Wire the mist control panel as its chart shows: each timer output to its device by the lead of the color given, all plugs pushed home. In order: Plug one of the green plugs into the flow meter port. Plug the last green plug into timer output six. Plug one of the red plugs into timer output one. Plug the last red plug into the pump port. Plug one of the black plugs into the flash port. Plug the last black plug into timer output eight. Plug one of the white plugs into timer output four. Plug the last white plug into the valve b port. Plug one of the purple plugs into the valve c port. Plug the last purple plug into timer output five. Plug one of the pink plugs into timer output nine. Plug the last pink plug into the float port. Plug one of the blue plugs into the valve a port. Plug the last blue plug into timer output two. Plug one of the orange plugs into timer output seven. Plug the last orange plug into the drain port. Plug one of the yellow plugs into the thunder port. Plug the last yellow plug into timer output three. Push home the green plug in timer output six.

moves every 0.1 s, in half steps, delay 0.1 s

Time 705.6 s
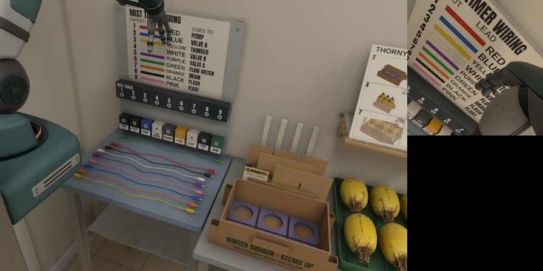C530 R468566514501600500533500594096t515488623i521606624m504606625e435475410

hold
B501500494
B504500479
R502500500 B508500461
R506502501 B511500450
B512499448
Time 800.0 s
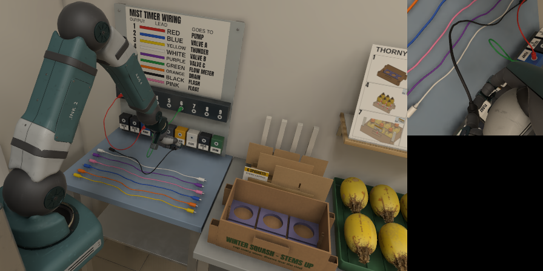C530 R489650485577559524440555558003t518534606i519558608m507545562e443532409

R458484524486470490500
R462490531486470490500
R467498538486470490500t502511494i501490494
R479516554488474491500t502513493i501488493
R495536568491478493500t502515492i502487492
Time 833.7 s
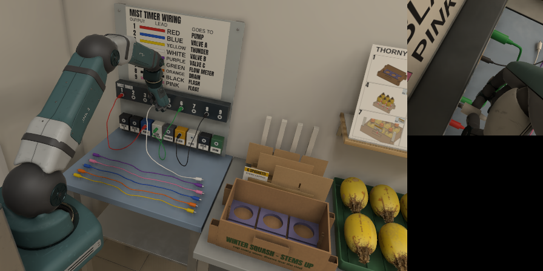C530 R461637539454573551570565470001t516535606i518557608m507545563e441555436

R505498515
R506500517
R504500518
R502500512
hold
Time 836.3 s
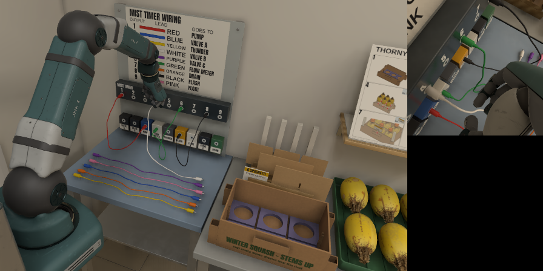C530 R458623521451574547576562481007t517531606i518563608m506543574e438538421

R510490445502468489500
R522514462502466487500
R530526472501466485500
R533530473501468485500
R531528474501468485500
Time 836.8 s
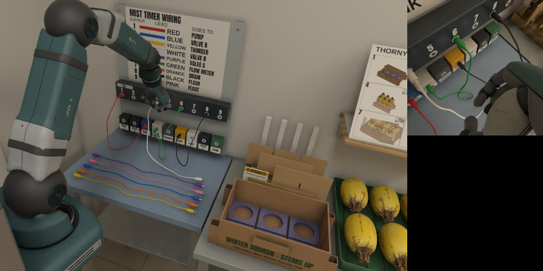C530 R463626508449580531586550510009t517530606i518564608m506544574e438531410

R531528474503468484500
R533530475502468482500
R533530473500468483500
R531528474500468483500
R531528474500470483500
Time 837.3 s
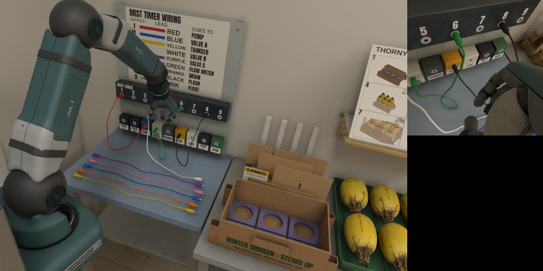C530 R472634500456588517585536538009t518530606i518564608m506544574e441531409

R531528474499470481500
R531528474498470482500
R529528475498470482500
R528530473497470480500
R528530473497470480500
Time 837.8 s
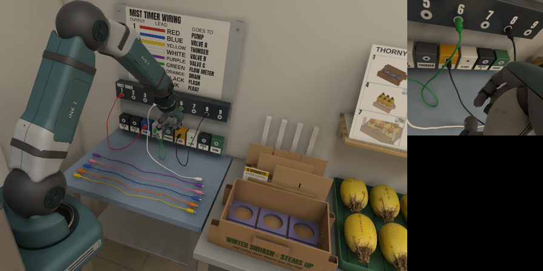C530 R479641493467594505577524559009t518530606i518564608m506544574e444532408

R529528475497470480500
R527526475497470480500
R526528473497470480500
R529528475496472478500
R527528475494472479500
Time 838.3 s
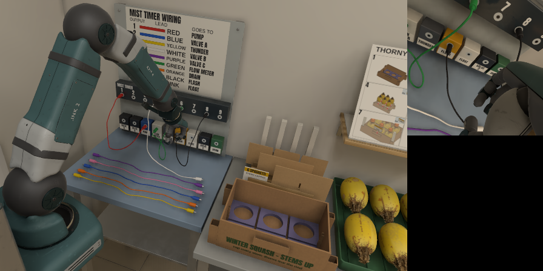C530 R487649486487599495560512579009t518530606i518564608m506544574e447533409

R526528473494472479500
R526530473494472479500
R526530473494472479500
R526528473494472477500
R526528473492472477500
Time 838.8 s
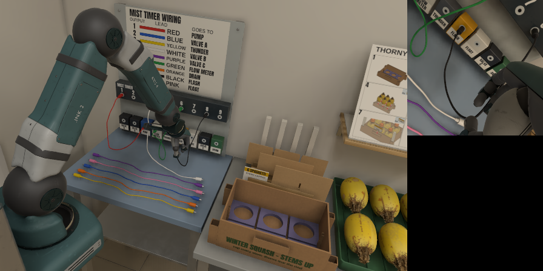C530 R495657479510599489539507592009t518530606i518564608m506544574e451535410

R526528473492474477500
R526530473492474477500
R526530473492474477500
R527532480491474476500
R528536488492474477500
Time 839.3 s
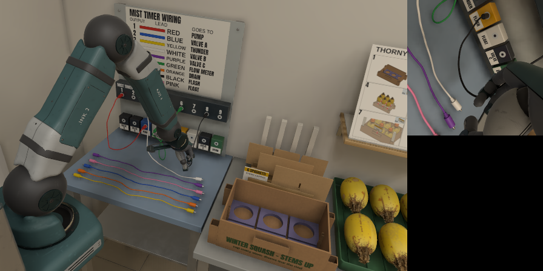C530 R503665472534593487516508598009t518530606i518564608m506544574e456538412

R526540508492474477500
R523546528492474479500
R521550546492474484500
R521550556493476486500
R515540548496482489500
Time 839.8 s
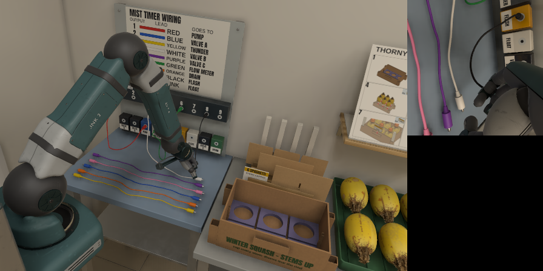C530 R511679480555583491491516598009t518530606i518564608m506544574e463551423

R508526533499488492500
R502512516501494496500
hold
hold
hold
hold
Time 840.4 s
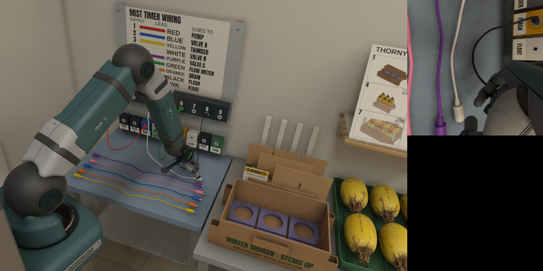C530 R513682484558581494486517598009t518530606i518564608m506544574e465555426

R505512502
R508524504
R508528504
R503526501
R502516506503498497500
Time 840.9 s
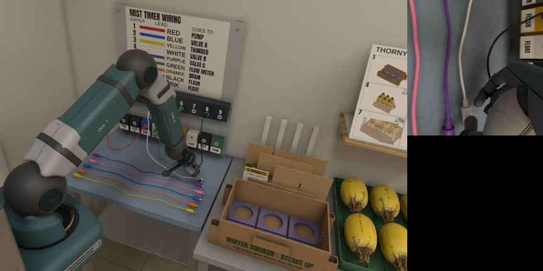C530 R514688485558581493487517598009t518530606i518564608m506544574e467560428

R502508510504496494500
R500504511508498493500
R499502509511500494500
R501502508511502496500
R503502508511502496500
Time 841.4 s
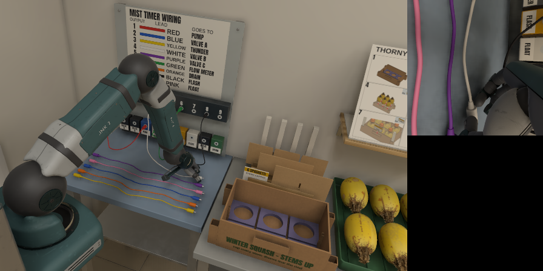C530 R514689488563578500487511599009t517530606i518564607m506544574e467562430

R502502506512504498500
R501502504510504498500
R501502502510504498500
R501502502510504498500
hold
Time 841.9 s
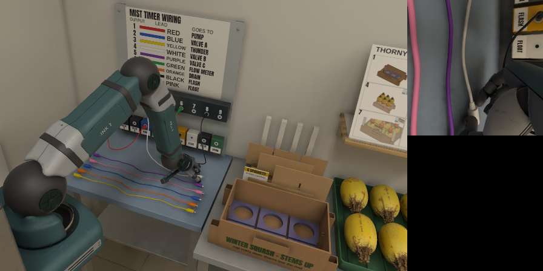C530 R515689489564577505490501600009t517530606i518564607m506544574e467564431

hold
hold
Rt500505500i500496500
hold
Ri500495500
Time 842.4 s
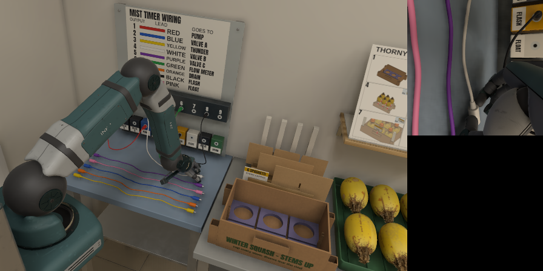C530 R515689489564576506491500600004t517533606i518561607m507544574e468564431

Ri500495500
Rt500500499i500497499
Rt501508495i502491495m500500497
Rt502516491i503485491
Rt502513493i503487493m500500497
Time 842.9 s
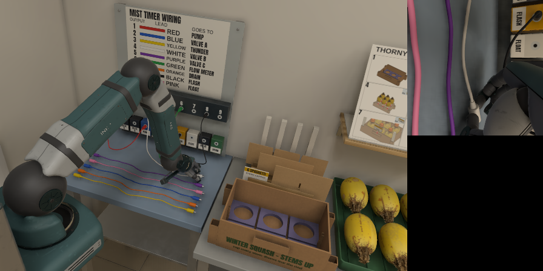C530 R515689489564576506491500600002t517534606i519559607m507544572e468564431

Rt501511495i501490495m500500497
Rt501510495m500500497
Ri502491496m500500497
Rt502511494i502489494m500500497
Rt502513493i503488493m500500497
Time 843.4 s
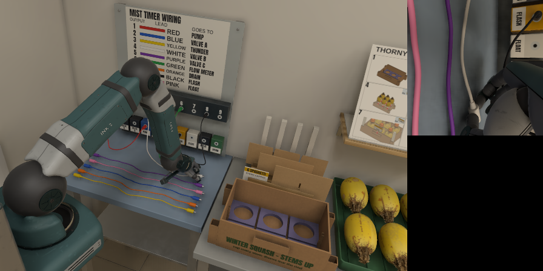C530 R515689489564576506491500600002t517534606i518558607m507544568e468564431

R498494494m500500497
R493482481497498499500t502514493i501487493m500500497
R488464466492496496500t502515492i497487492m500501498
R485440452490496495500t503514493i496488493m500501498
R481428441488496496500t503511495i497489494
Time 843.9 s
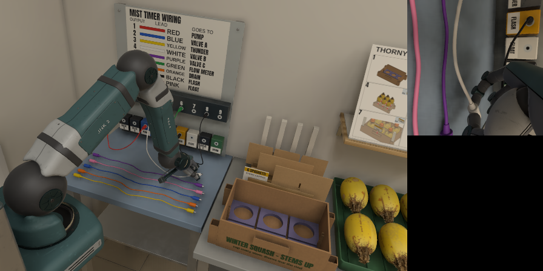C530 R512681483566575504489505599000t516536605i519558608m507545563e465555426

R478426440488494496500t504512494i502486492
R466432455485488495500t503515492i503484491
R443440478485480495500t503517490i504483489
R423452505485472495500i504483489
R414466527485468495500
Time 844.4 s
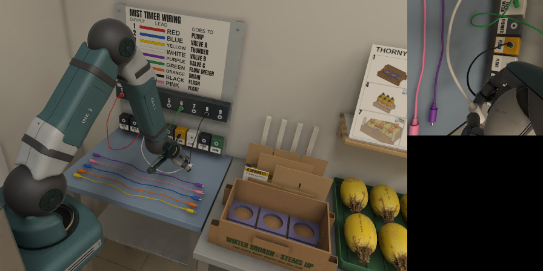C530 R501664474569573504477516596000t517536606i519557608m507545562e456540415

R410476539487466494500
R407480542487464494500
R405478543487464494500
R405478543489464493500
R402478542489464493500
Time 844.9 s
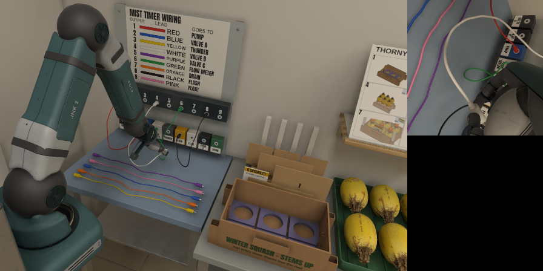C530 R477658484570569518449530581000t516536606i518557608m507545562e443534413

R403478544489464493500
R403478544491464493500
R401478544491464493500
R401478544491464493500
R399478543491464493500
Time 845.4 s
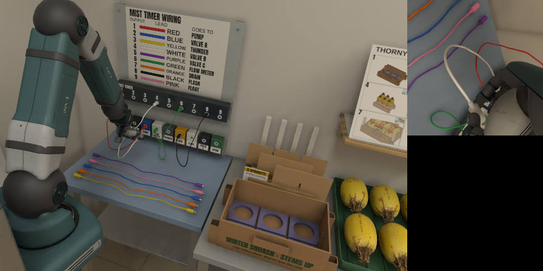C530 R449651497565566536427543553000t516536606i518557608m507545562e430531412

R402480546491466493500
R403484550490466491500
R420500561492470490500
R446522575493478492500
R476542581494486494500
